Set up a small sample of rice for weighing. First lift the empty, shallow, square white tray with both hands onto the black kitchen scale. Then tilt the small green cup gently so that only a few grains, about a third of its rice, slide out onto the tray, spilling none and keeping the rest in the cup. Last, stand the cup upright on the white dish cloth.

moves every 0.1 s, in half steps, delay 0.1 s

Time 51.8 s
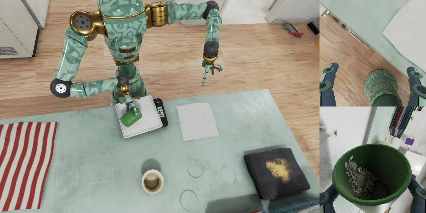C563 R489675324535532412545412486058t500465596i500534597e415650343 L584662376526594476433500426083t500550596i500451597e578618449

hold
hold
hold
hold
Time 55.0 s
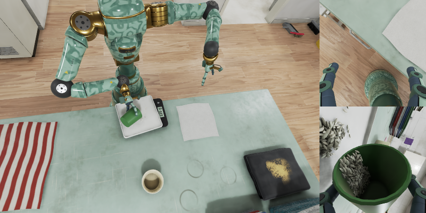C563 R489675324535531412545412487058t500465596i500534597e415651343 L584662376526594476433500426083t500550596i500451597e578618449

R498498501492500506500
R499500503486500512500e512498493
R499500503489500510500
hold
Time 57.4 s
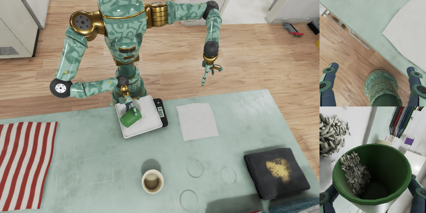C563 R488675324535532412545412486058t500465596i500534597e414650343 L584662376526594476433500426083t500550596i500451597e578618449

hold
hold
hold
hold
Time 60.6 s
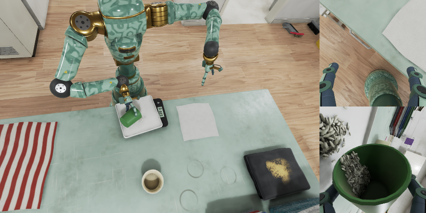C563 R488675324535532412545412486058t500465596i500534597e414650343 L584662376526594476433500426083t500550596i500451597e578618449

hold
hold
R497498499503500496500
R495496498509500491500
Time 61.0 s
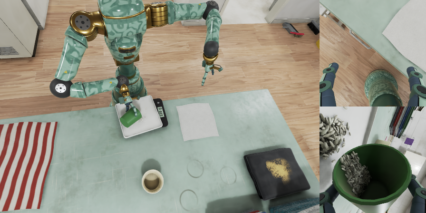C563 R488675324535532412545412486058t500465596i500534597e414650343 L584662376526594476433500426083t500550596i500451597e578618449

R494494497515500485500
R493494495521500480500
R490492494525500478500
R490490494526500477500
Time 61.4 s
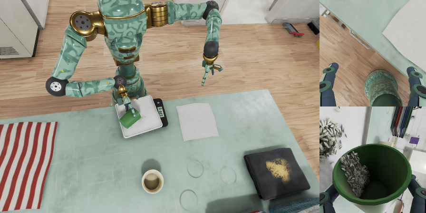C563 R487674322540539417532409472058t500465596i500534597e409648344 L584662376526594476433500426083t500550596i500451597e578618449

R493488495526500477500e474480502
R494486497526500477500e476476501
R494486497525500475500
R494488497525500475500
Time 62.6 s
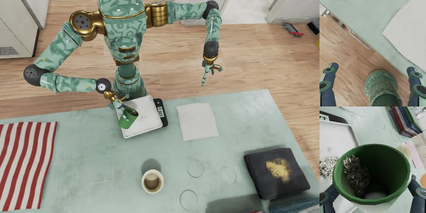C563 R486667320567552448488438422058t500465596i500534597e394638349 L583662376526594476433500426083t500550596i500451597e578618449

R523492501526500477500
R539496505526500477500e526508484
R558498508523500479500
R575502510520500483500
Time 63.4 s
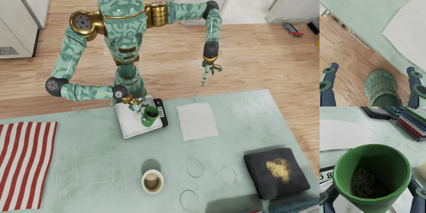C563 R514668323580546462475469408058t500465596i500534597e416649342 L584662376526594476433500426083t500550596i500451597e578618449

R583508513511500490500
R585506512511500490500
R585506512511500490500
R583506513511500490500
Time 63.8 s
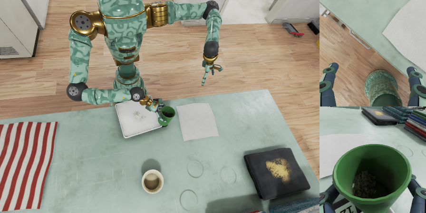C563 R533670325584543466473479406058t500465596i500534597e434654342 L584662376526594476433500426083t500550596i500451597e578618449

R583506511511500490500e581508512
R583506511511500490500e582502513
R583506511511500490500e584502521
R583508513511500490500e585498528
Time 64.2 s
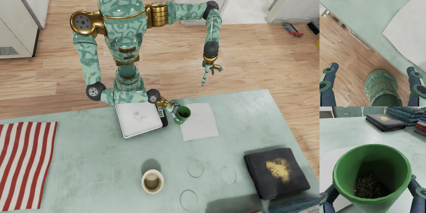C563 R553672327587539470472489405058t500465596i500534597e452656346 L584662376526594476433500426083t500550596i500451597e578618449

R583506513511500490500
R581508512511500490500
R566514510509500491500
R549520508506500495500
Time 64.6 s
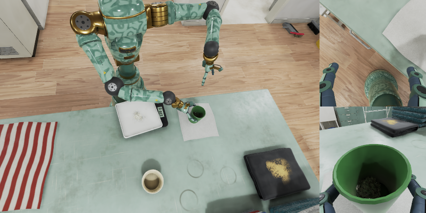C563 R571674330590535473472498404058t500465596i500534597e470654353 L584662376526594476433500426083t500550596i500451597e578618449

R527526504
R505528502502502499500
R494526501
R494518501
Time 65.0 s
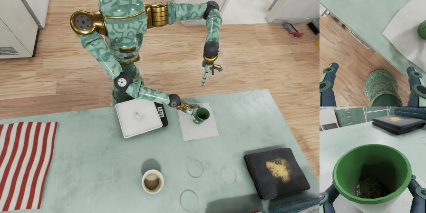C563 R575681330590535473471500404058t500465596i500534597e476654358 L584662376526594476433500426083t500550596i500451597e578618449

R496508502
hold
hold
hold
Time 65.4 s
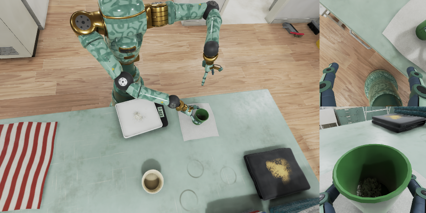C563 R575682330590535473471500404058t500466596i500535597e476654359 L584662376526594476433500426083t500550596i500451597e578618449

hold
hold
Rt500512500i500481499
Rt500502500i500497500
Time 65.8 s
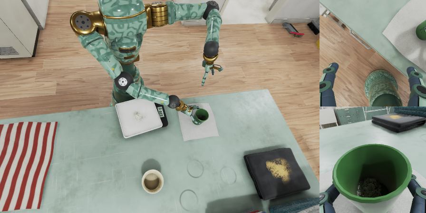C563 R575682330590535473471500404058t500465596i500535597e476654359 L584662376526594476433500426083t500550596i500451597e578618449

Rt500498500i500502500
Rt500496500i500503500
Rt500493500i500507500
Rt500486500i500513500
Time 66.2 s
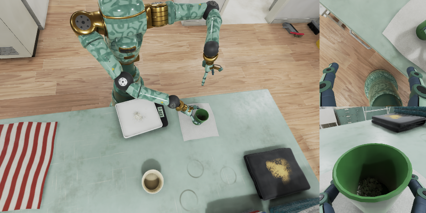C563 R575682330590535473471500404067t500461596i500539597e476654359 L584662376526594476433500426083t500550596i500451597e578618449

R496496505t500489500i500511500
Ri500506500
hold
hold
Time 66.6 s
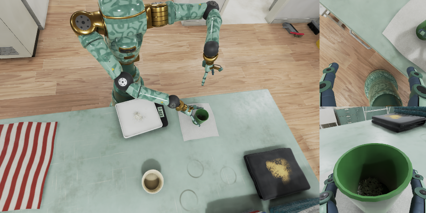C563 R575682330590535473471500404083t500450596i500550597e476654359 L584662376526594476433500426083t500550596i500451597e578618449

Rt500501500
hold
hold
hold
R493498504
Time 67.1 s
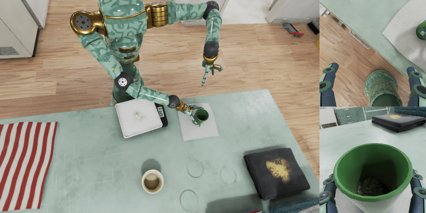C563 R575682330590535473471500404083t500451596i500550597e476654359 L584662376526594476433500426083t500550596i500451597e578618449

R483496507
R468490512
R451482514
R443474516e438524476
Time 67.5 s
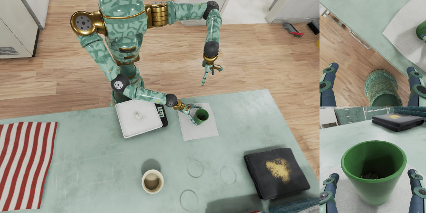C563 R569680332590535473471500404083t500451596i500550597e468659356 L584662376526594476433500426083t500550596i500451597e578618449

R443462516
R448450516
R454438515
R464436512
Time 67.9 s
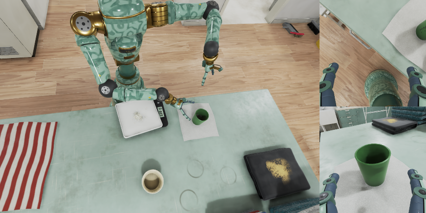C563 R558670335590535473471500404083t500451596i500550597e456661351 L584662376526594476433500426083t500550596i500451597e578618449

R475452509
R485472506
hold
R496496502
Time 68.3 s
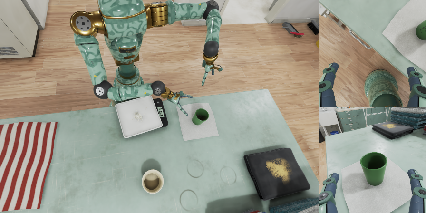C563 R554663336590535473471500404083t500451596i500550597e453660349 L584662376526594476433500426083t500550596i500451597e578618449

hold
hold
hold
hold
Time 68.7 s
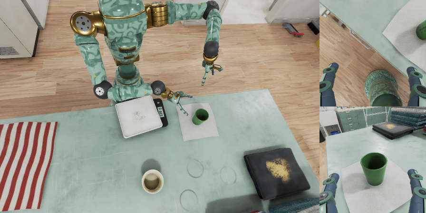C563 R554663336590535473471500404083t500451596i500550597e453660349 L584662376526594476433500426083t500550596i500451597e578618449

hold
hold
hold
hold
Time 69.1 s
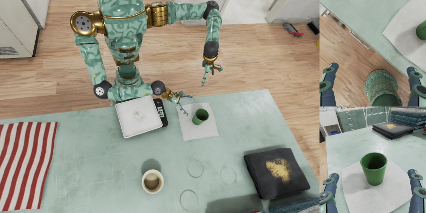C563 R554663336590535473471500404083t500451596i500550597e453660349 L584662376526594476433500426083t500550596i500451597e578618449

done
